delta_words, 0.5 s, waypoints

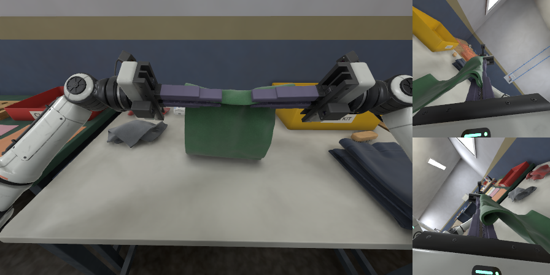R 102 117 299, -100 3 3, 4 84 54, 8. L 19 117 302, 100 3 -3, 1 -84 -54, 7. Base. Head 0 36. Camera 369, 0 58 81, 100 0 0

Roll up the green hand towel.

R right 1 up 1 away 1 tipaway 7 open 1 L up 1 away 1 tipaway 7 close 1 B500500500 E500500
